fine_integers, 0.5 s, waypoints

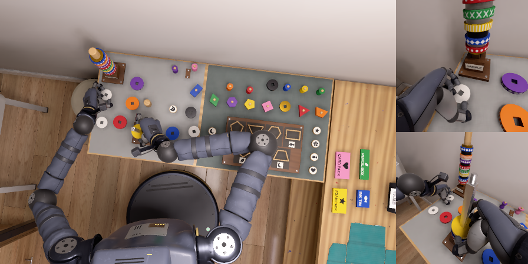R 449 42 127, -6 50 -87, 99 10 -1, 33, tips 16 14 111, 15 79 110, 6 45 63, -10 43 56, -22 42 51. L 628 178 -2, 19 -45 -87, -92 -39 0, 26, tips 16 -19 107, 16 -75 107, 6 -44 70, -10 -40 63, -21 -40 56. Base. Camera 333 -174 1458, 7 -1 -100, -9 -100 0
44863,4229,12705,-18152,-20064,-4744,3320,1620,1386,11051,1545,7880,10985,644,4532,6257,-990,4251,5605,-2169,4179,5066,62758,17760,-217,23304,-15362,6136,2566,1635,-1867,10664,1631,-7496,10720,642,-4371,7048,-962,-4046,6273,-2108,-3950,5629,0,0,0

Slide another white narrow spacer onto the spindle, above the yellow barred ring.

44862,4067,12760,-18172,-20057,-4719,1912,1650,1482,11097,1546,7832,11034,647,4464,6249,-1000,4271,5579,-2100,4094,5123,62489,17495,1222,22791,-15949,6005,1105,1699,-2720,10448,1733,-6482,10420,644,-4376,6453,-955,-4090,5797,-2071,-3981,5289,-3,0,-5
